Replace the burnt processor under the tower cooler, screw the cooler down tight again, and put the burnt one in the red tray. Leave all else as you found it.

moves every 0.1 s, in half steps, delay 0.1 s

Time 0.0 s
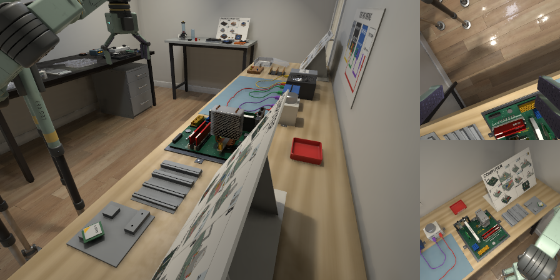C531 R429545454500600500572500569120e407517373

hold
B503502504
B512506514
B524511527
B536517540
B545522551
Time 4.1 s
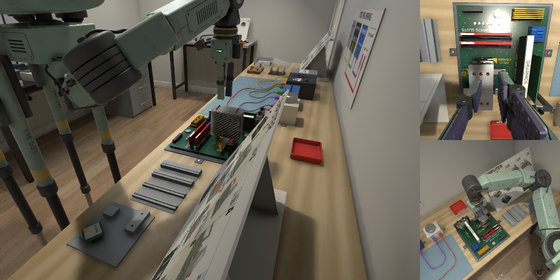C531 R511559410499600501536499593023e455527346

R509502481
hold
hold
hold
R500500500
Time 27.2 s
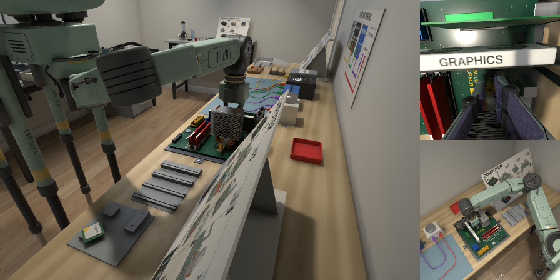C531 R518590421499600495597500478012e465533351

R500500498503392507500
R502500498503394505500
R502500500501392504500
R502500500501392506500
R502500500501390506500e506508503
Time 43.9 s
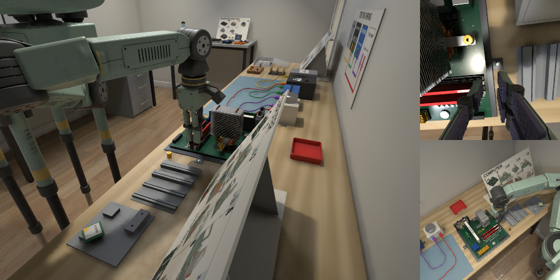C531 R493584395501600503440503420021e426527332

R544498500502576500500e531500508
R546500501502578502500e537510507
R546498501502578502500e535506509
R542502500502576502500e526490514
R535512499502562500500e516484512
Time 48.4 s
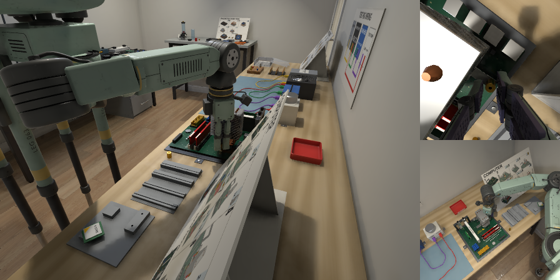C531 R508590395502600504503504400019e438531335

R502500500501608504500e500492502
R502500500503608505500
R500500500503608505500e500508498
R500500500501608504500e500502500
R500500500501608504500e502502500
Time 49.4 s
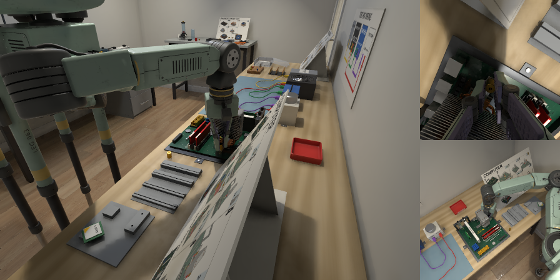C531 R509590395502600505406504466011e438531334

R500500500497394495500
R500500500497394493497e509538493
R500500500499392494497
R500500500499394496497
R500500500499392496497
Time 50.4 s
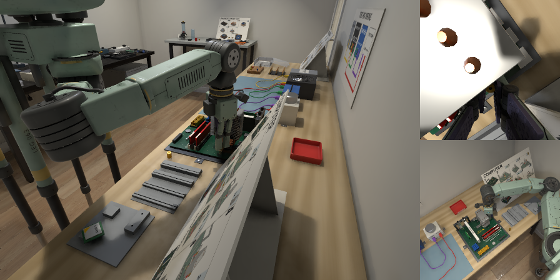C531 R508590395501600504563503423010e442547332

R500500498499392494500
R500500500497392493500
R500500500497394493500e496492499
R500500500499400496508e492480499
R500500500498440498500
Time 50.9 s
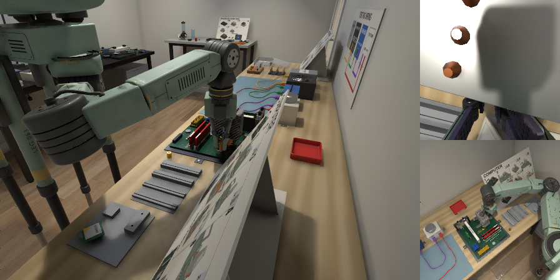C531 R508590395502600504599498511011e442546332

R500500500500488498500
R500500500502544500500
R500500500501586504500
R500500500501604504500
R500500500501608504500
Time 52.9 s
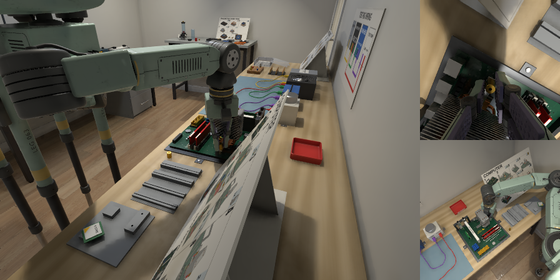C531 R509591395502600505401503488011e437529335

hold
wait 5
R498498498
hold
hold
R498498500498456498500
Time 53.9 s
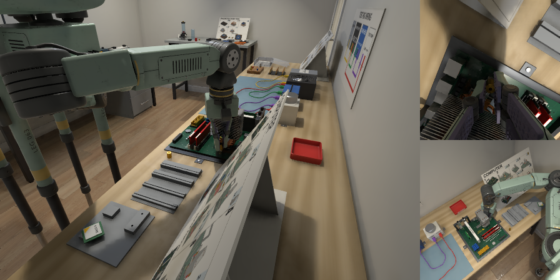C531 R509591395502600505401503488011e437529335

R498498500497410495500e509536491
R498498500497394495500
R498498500499394496500
R498498500499390496500
R498498500499390494500
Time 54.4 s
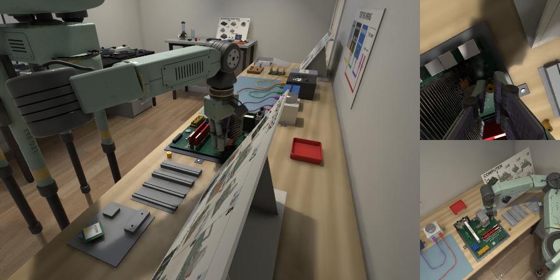C531 R509591395502600504442505419010e440538333

R498498500499392494500
R498498498499392496500
R498498498499394496500e510534499
R498498500497392493500
R498498498499392494500
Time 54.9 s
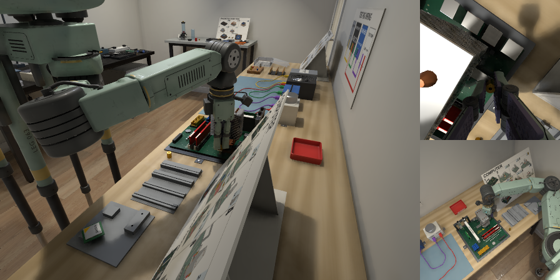C531 R508590395501600504538504408010e442547332

R498498498499392496500e496492499
R498498498499392496500
R498500498497392493500
R498500498497394493500e496494499
R498500498499398496508e494486499
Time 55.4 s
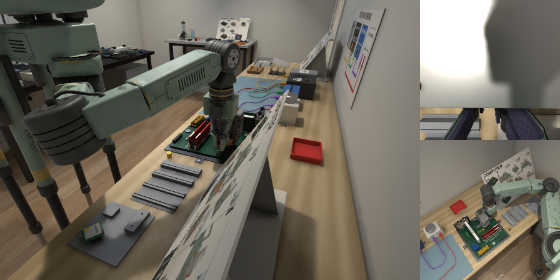C531 R508590395502600504599499483010e442547332

R498500498498440498500
R500500500500488500500
R500500502500544502500
R500500502502586502500
R500498500501606504500
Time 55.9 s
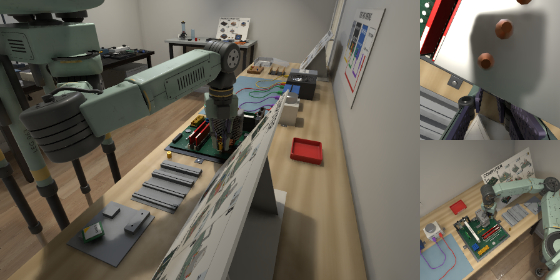C531 R508590395502600504600498496019e441544332

R500498500503606505500
R502500500503608505500
R500500500501610504500
R500500500501608504500
R500500500503608505500
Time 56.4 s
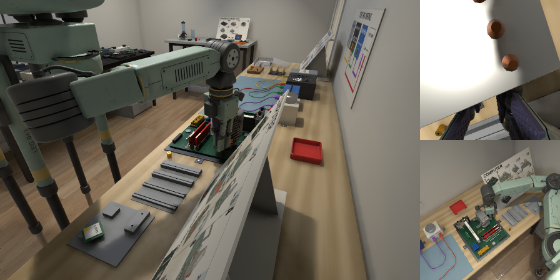C531 R508590395502600504550502414019e439535334

R500500500503606505500
R502498500501608504500
R502500500501606504500e500494502
R502500500503606505500e500506498
R500500500503608505500e500506498
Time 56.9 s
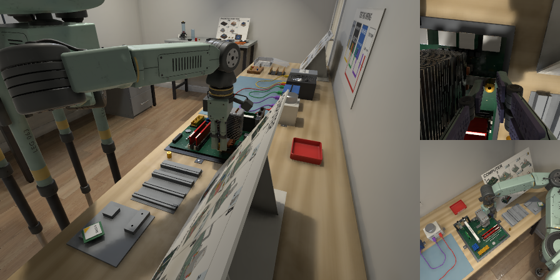C531 R508590395502600504453505412019e437529335

R500500500501606504500e500500500
R500500500501608504500e500496502
R500500498501598504489e500506498
R500500498502562502500
R500500500500512500500
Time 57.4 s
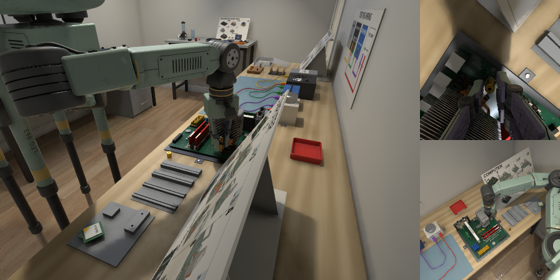C531 R508590395502600504401503485015e437530335

R500500500498456500500
R498500500498414498500
R498500500499394496500e509542491
R498500500499390496500
R498500500499392496500
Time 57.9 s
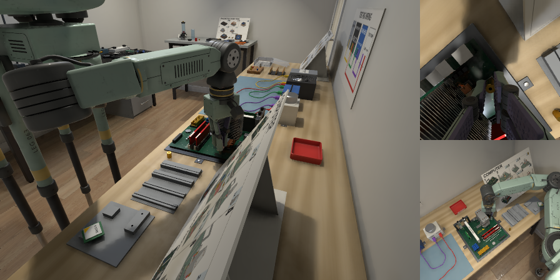C531 R509590395502600504427504432011e440537333

R498500500499392494500
R498500500499390494500
R498500500497392493500
R498500500497394493500
R498500498499392496500
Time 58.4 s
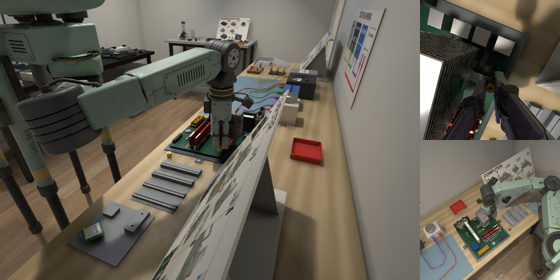C531 R508590395502600504519503402010e441545332

R498500498499394496500e500512498
R498500498499392496500e498498500
R498500498499394496500
R498500498497394495500e500510498
R498500498497394493500e494490499
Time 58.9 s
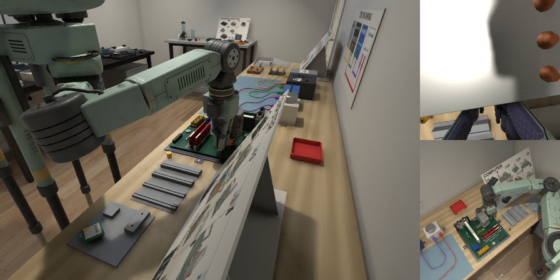C531 R508590395502600505593500464010e442548332

R498500498499402496508
R498500498498440498500
R500500500500488500500
R500500500502544502500
R500500502502586502500
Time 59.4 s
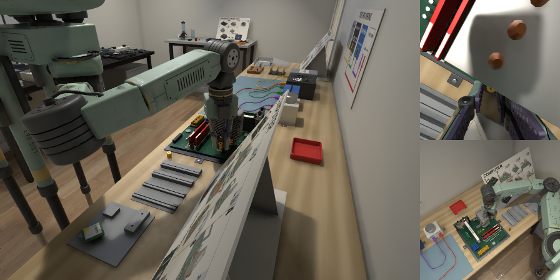C531 R508590395502600505600498506019e441546332

R500500500501606504500
R500500502501608504500
R502500500501608504500
R502500500503608505500
R500500500503608505500
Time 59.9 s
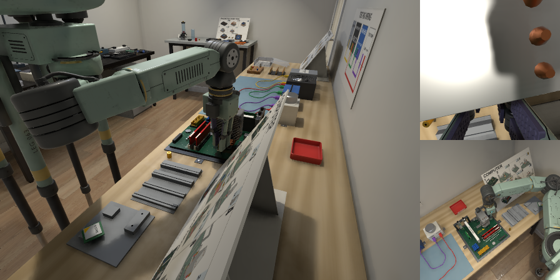C531 R508590395502600504559502419019e439538333

R500498500501608504500
R500500500501608504500
R502500500503608505500
R500500500503606505500e497486504
R500500500501606504500e500498500
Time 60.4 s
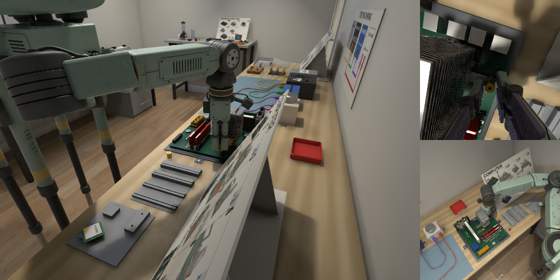C531 R508590395502600504472505404019e437529335

R500500500501604504500e498496500
R500500498503610505500e500502500
R500500498503608505500e498496502
R502500500501600504489e502508498
R500498500500560502500e507516497
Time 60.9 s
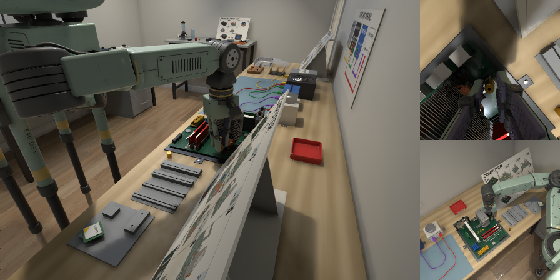C531 R508590395502600504402503480017e437529335

R500500500
hold
hold
R500500500500454500500
R498500500498408498500
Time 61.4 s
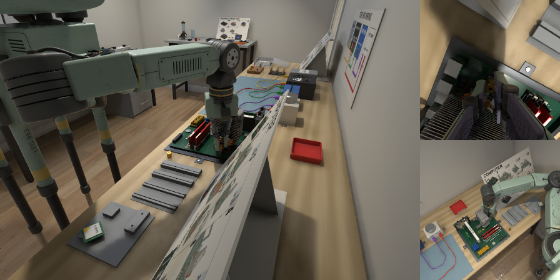C531 R509590395502600504401503484011e438532334

R498500500499394496500
R498500500499394494500
R498500500499392494500
R498500500497390493500e505538493
R498502500497394493500
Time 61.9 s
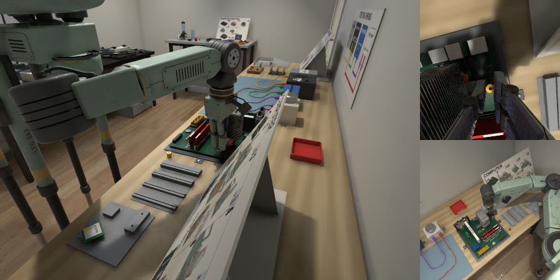C531 R509590395502600505460505409010e441541333

R498502498499394496500
R498502498499392496500
R498502498499392496500
R498502498499390496500e496502497
R498502498497392495500
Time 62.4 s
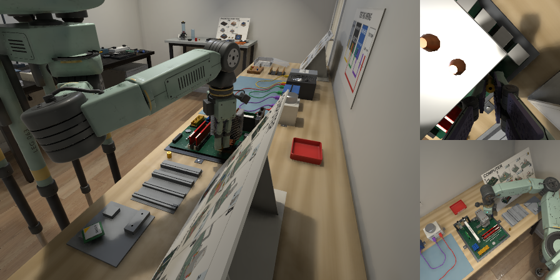C531 R508590395502600505564503423010e442546332

R498502498497394493500
R498502498499392496500e494498497
R498502498499394496500e494488499
R498502498497400495508
R498502498499440496500
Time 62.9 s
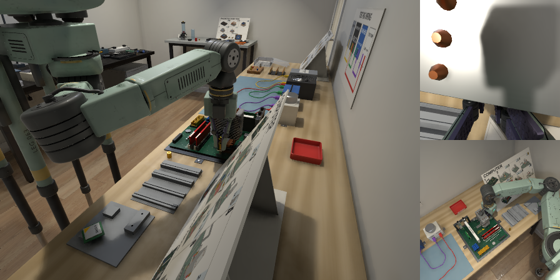C531 R508590395502600505600498502011e442547332

R498500500500488498500
R500498500502544502500
R502500502501586504500
R502500500501606504500
R500500500501608504500
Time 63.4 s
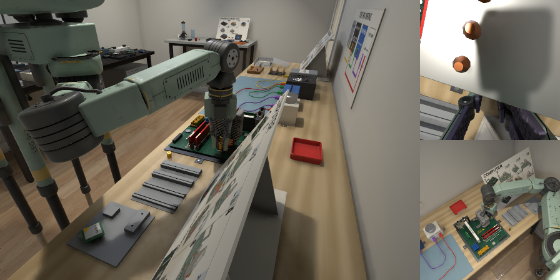C531 R508590395502600504597499477019e441543332

R500500500503606505500
R500500500503606505500
R500500500503606505500
R500500500501606504500
R500500500501610504500
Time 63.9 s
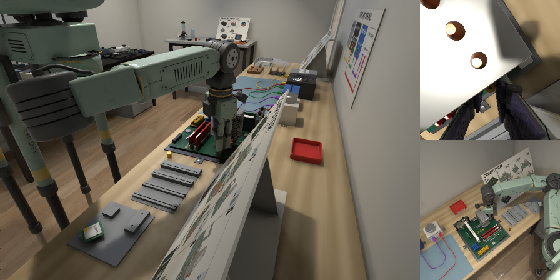C531 R508590395502600504532504405019e438534334

R502500500503606505500
R502498500503606505500e493472507
R500500500503608505500e500496502
R500500500501606504500
R500500500501608504500e502502500
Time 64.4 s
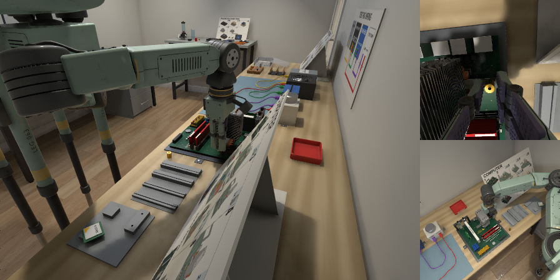C531 R508590395502600505437505422019e437528335

R500498500501608504500e500504498
R500500500503600505489e500502500
R500500498502562502500
R500500500500510500500
R500500500498456500500e509522495
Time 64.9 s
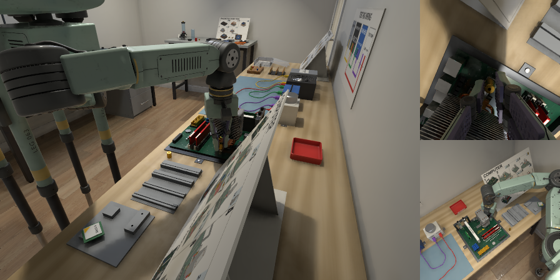C531 R509590395503600504401503488012e437529335

R498500500498414498500
R498500500499394496500
R498500500499390496500
R498500500497390495500
R498500500497392493500
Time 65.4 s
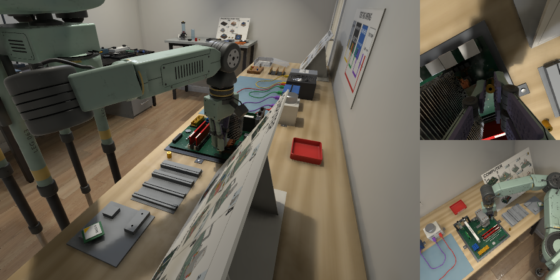C531 R509590395501600504442504419011e440538333

R498500500499392494500
R498500500499390496500e507536495
R498500498499394496500
R498500498499394496500
R498500498499392496500
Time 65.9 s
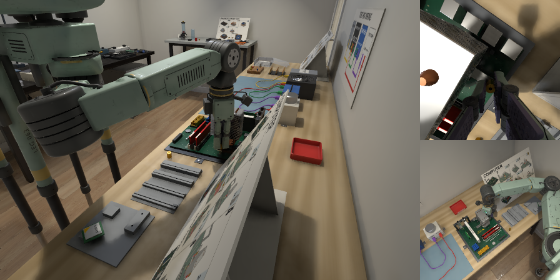C531 R508590395502600504547503412010e442546332

R498500498499392494500e498502500
R498500498499392494500
R498500498497394495500
R498500498497394495500e498494500
R498500498499398496508e492482499
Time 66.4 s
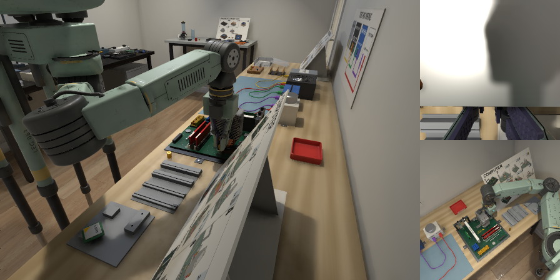C531 R508590395502600504600499493010e442547332

R498500498499440496500
R498500498500488498500
R500500500500544502500
R502500502501586504500
R500500502501604504500
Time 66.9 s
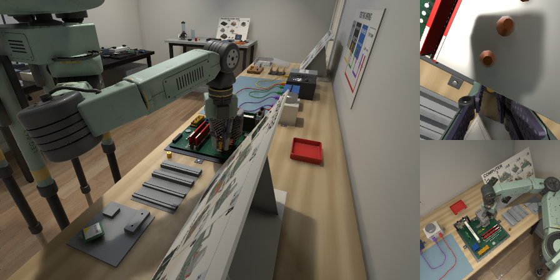C531 R508590395502600504600498497019e441543332

R500500500501608504500
R500500500503606505500
R500500500503606505500
R502500500501608504500
R502500502501608504500
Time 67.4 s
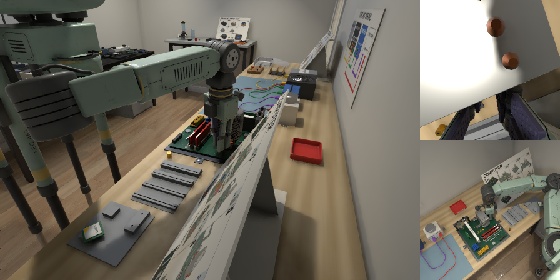C531 R508590395502600504551503414019e439534334

R500500500503608505500
R500498500503608505500e491474505
R500498500501608504500e498496500
R502500500501606504500
R502502500501606504500e502506498
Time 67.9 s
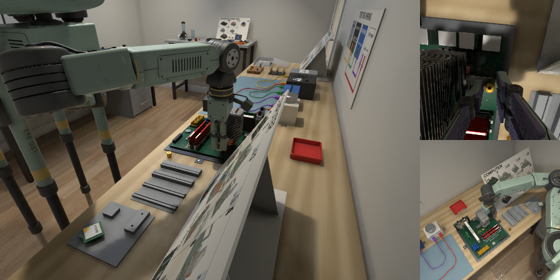C531 R508590395502600504453505412019e437528335

R500500500501606504500e500506498
R500500500503606505500e498504498
R500500498501598504489e500504498
R500500498502560502500
R500500500
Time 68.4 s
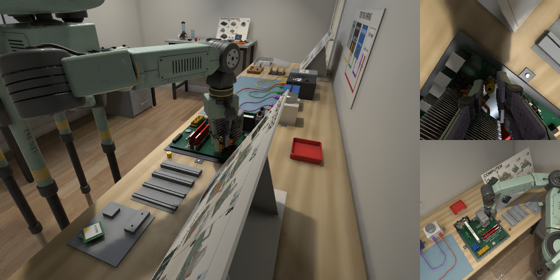C531 R508590395502600504401503485016e437530335

hold
hold
hold
hold
R498500500498454498500
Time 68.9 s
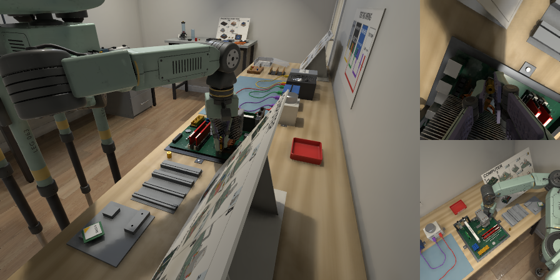C531 R509590395502600505401503488011e437530335

R498500500496410497500
R498500500497392495500
R498500500499390496500e507540491
R498500500499390496500
R498500500499392494500
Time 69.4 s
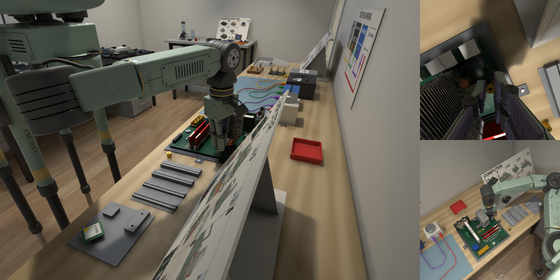C531 R509590395501600504442504419011e440538333

R498500500499392494500
R498500498499390494500
R498500498499390496500e505536495
R498500498499392496500
R498500498499394496500
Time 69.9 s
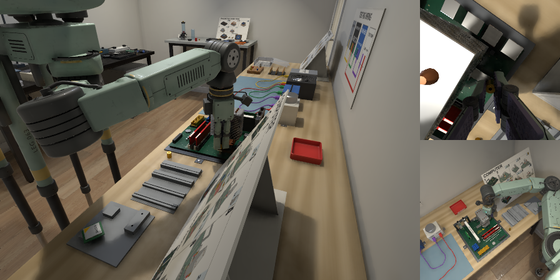C531 R508590395502600505538504408010e442547332

R498500498497392493500e496494499
R498500498497392493500
R498500498499392496500
R498500498499392496500e496494499
R498500498499400496508
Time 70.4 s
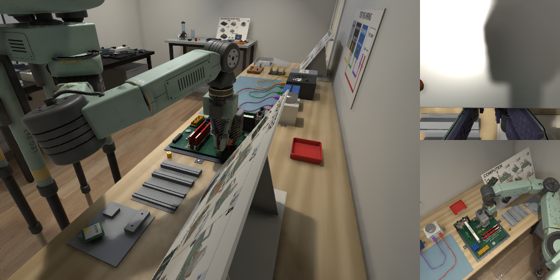C531 R508590395502600505600499493010e442547332

R498500498499438496500e496494499
R498500500498490498500
R500500500500544502500
R502500502501586504500
R502500500503606505500
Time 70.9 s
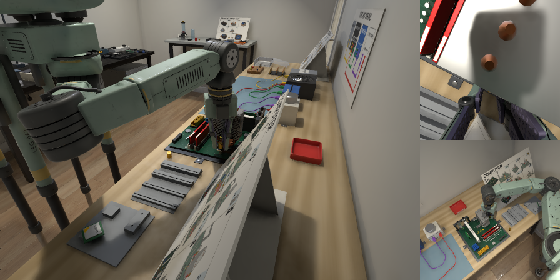C531 R508590395502600504600498496019e441543332

R500500500503606505500
R500498500501610504500
R500500500501610504500
R500500500501608504500
R500500500503606505500
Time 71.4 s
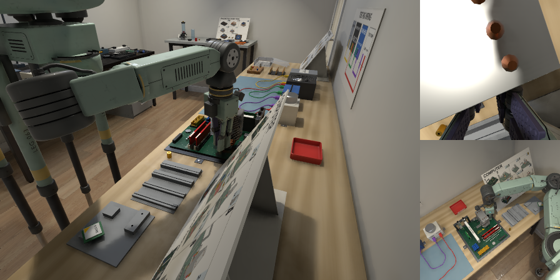C531 R508590395502600504542503409019e439534334

R500498500503608505500
R502498500501608504500
R502500500501608504500e500496502
R500500500503606505500e498506498
R500500500503606505500e500506498
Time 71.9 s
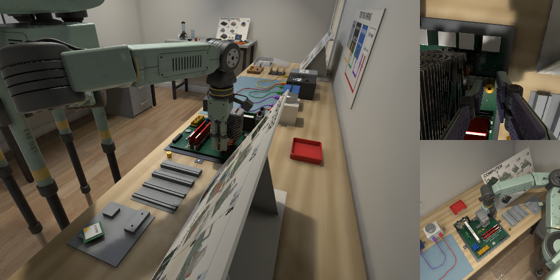C531 R508590395502600504453505412019e437529335

R500500500501606504500e502502500
R502500500501606504500e500496502
R500500498501598504489e502506498
R500500500502562502500
R500500500500514500500
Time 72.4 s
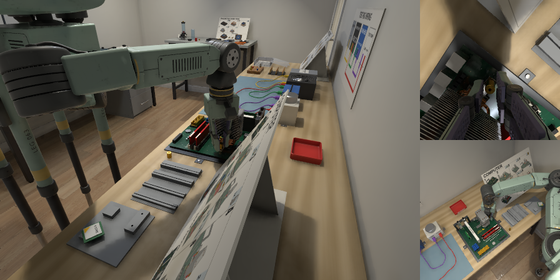C531 R508590395502600504401503485015e437530335

R500500500498456500500
R498500500498414498500
R498500500499396496500e507542491
R498500500499392496500
R498500500499392496500
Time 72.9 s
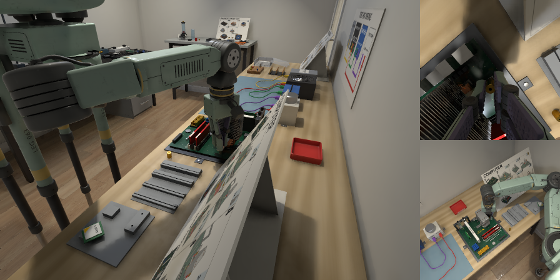C531 R509590395502600504427504432011e440537333

R498500500499392494500
R498500500499392494500
R498502500499394494500
R498502498499392494500
R498502498499392496500
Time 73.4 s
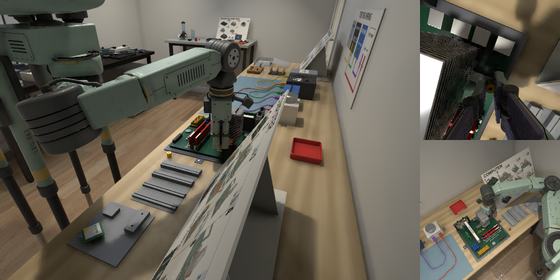C531 R508590395502600505529504404010e441545332

R498502498497394495500e504510501
R498502498497394495500e498494500
R498502498499392496500
R498502498499392496500e502510500
R498502498499394494500e494492499
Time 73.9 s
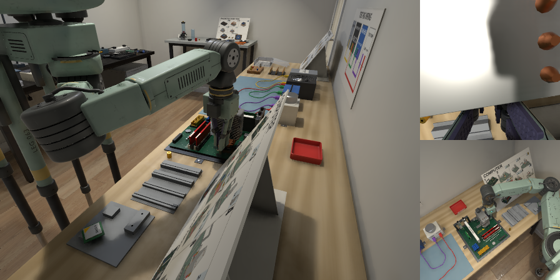C531 R508590395502600505593500464010e442547332

R498502498499400494508
R498502498498440498500
R498500500498490500500
R502500500500540502500
R502500500500576502500
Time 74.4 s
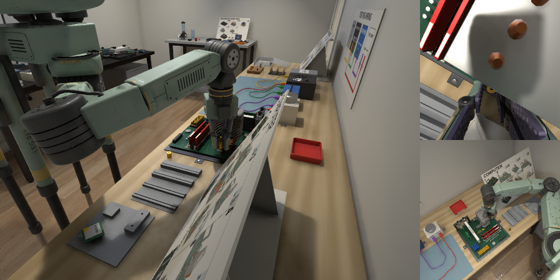C531 R508590395502600504599498514019e442546332

R500500500499594504500
R500500502499596504500
R500498502497596504500
R500500502497596504500
R500500502498596502500
